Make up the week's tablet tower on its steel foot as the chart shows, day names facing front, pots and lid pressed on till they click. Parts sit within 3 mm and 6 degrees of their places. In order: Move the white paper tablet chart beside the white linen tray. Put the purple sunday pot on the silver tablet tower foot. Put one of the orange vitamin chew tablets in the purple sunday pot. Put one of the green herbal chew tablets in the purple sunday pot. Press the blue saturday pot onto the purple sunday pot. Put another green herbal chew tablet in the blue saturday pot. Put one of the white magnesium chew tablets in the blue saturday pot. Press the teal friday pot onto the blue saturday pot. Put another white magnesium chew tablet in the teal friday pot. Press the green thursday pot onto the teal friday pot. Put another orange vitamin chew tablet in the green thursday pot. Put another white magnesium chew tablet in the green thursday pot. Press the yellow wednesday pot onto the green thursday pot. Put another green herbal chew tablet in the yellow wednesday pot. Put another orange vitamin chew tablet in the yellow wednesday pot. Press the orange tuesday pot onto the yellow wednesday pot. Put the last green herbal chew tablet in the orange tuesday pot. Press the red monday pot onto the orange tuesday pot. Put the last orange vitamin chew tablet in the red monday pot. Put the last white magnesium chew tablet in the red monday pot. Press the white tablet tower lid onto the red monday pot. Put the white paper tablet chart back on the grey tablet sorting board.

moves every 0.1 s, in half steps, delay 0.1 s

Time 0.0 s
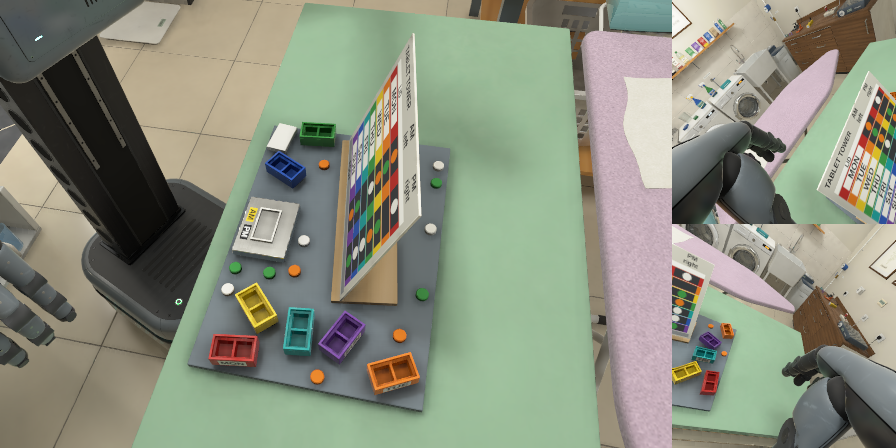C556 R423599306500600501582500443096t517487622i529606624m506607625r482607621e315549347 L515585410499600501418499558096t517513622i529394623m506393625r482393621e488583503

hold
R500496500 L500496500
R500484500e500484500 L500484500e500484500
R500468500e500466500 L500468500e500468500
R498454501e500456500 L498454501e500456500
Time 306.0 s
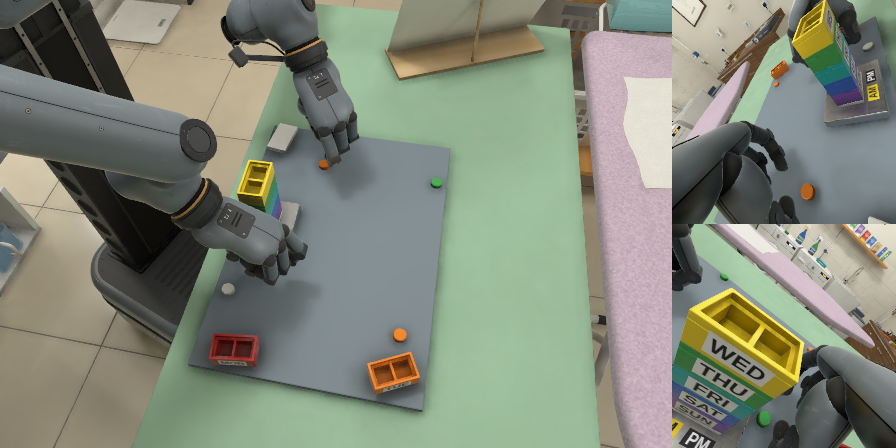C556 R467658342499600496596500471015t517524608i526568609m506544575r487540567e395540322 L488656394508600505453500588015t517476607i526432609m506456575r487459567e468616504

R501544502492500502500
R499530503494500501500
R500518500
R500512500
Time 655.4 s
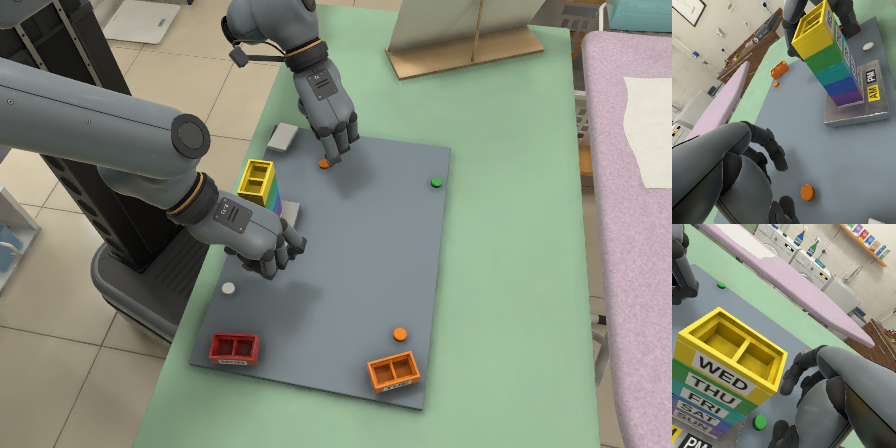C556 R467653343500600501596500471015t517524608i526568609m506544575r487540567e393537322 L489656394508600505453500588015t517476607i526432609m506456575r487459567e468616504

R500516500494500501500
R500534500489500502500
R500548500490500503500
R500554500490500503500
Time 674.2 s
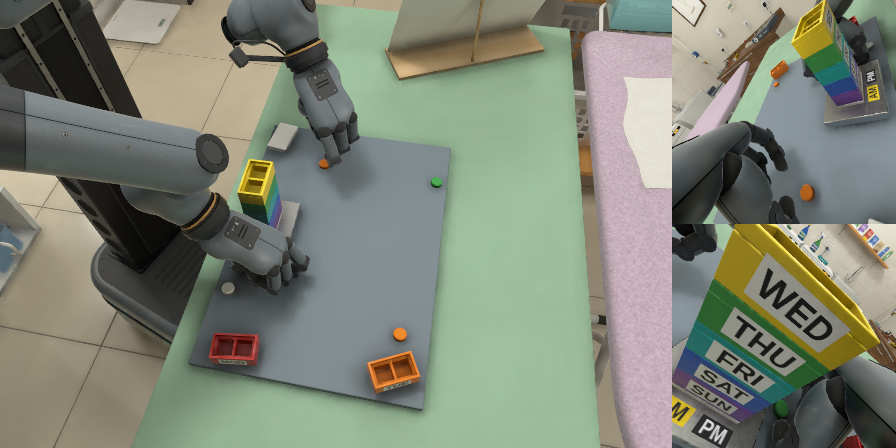C556 R467664343498600495596500471015t517524608i526568609m506544575r487540567e397547321 L489656394508600505453500588015t517476607i526432609m506456575r487459567e468616504

R498444501506500499500e481454504
R501462502e489468504
R502482499e495484503
Re498494501
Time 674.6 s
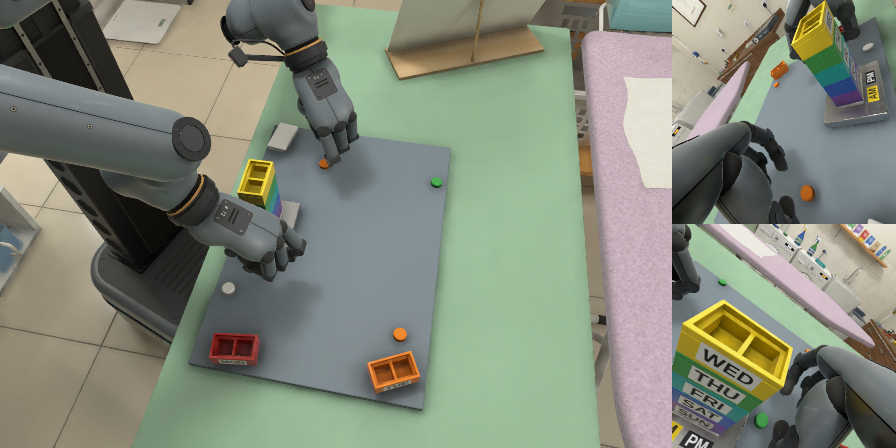C556 R467653343500600500596500471015t517524608i526568609m506544575r487540567e393538321 L488656394508600505453500588015t517476607i526432609m506456575r487459567e468616504

hold
hold
R499516503496500500500
R499536503492500502500
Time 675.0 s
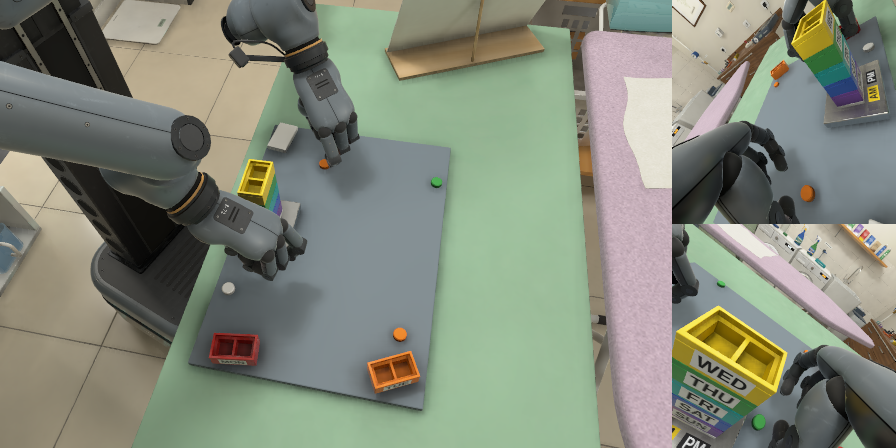C556 R467653343499600500596501471015t517524608i526568609m506544575r487540567e392538321 L488656394508600505453500588015t517476607i526432609m506456575r487459567e468616504

R500550500492500502500
R502552499491500501500
R500544500491500501500
R499530503
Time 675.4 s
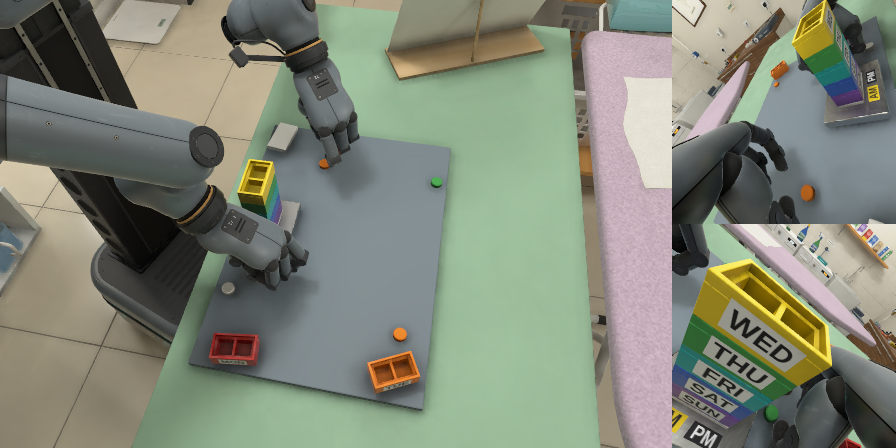C556 R467662343498600494596500471015t517524608i526568609m506544575r487540567e397545321 L489656394508600505453500588015t517476607i526432609m506456575r487459567e468616504

R498518501
R500512500498500501500
R500510500
hold
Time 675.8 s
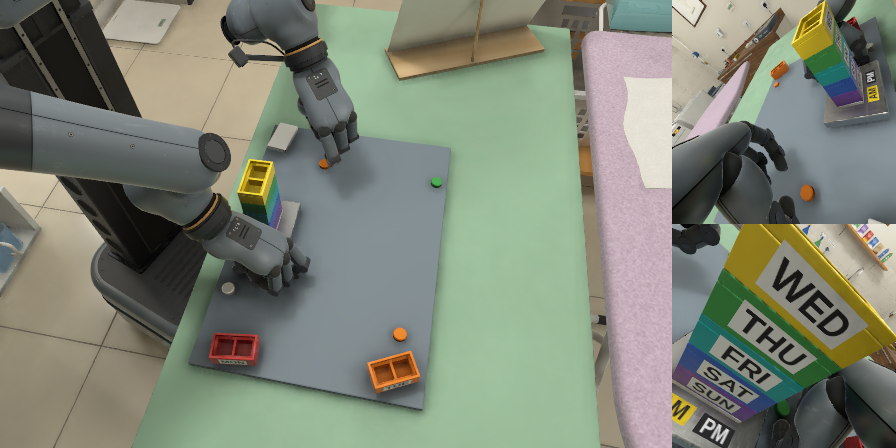C556 R467666343498600491596500471014t517525607i526568609m506544575r487540567e399549322 L488656394508600505453500588015t517476607i526432609m506456575r487459567e468616504

hold
R497494499506500499500
R496476498512500497500e485476497
R501452497512500497500e478458499
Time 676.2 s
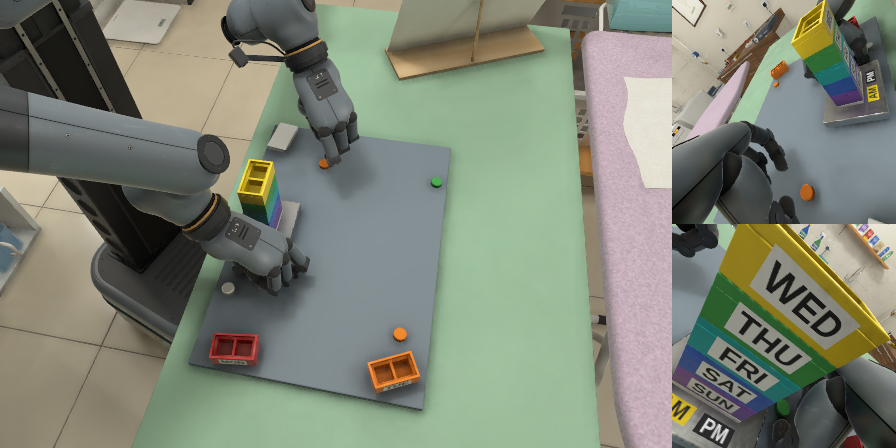C556 R467666343498600494596500471015t517525608i526568609m506544575r487540567e398548321 L488656394508600505453500588015t517476607i526432609m506456575r487459567e468616504

R500438500510500497500e471450498
R498444501506500499500
R498462501
R500482500
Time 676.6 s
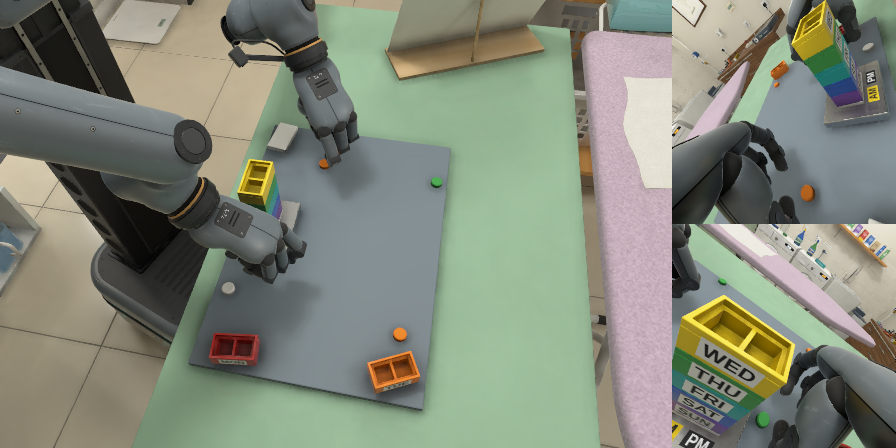C556 R467654343500600500596500471015t517524608i526568609m506544575r487540567e393539321 L488656394508600505453500588015t517476607i526432609m506456575r487459567e468616504

hold
hold
hold
R500516500496500500500
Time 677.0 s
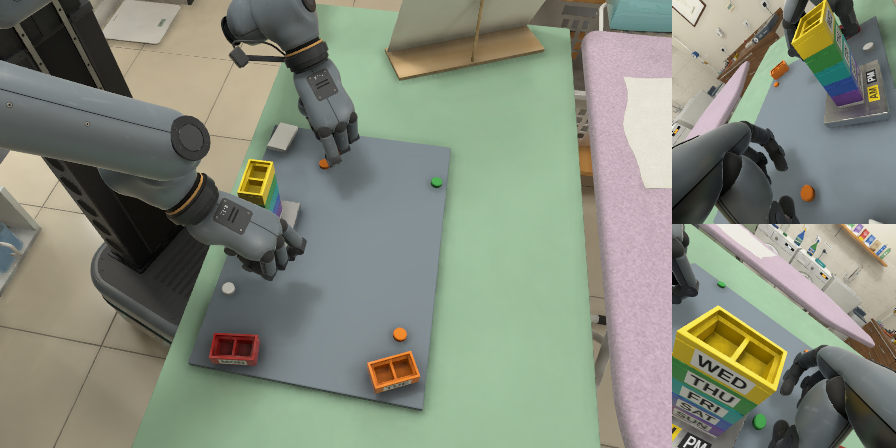C556 R467653343500600500596501471015t517524608i526568609m506544575r487540567e393537322 L488656394508600505453500588015t517476607i526432609m506456575r487459567e468616504

R501534502491500501500
R501550502489500502500
R502554499490500503500
R502544499492500502500
